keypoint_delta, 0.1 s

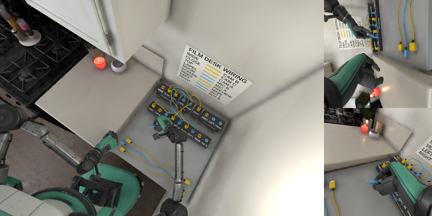R 38 912 237, -36 93 -2, -18 -4 98, 1, tips 16 35 124, 17 56 126, 7 45 63, -10 43 56, -22 42 51. L -207 893 175, -25 67 70, -94 0 -33, 10, tips 15 -29 124, 15 -64 126, 6 -44 74, -10 -40 66, -21 -39 59. Base. Camera 1028, 8 93 36, 100 -8 0

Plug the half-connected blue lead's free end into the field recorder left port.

R533476504532509514533509506t502514495i502484494m500500500r500499500l501499500 L500500500504500502495500499i500500500m500500500r500499499l500500500 B500500500
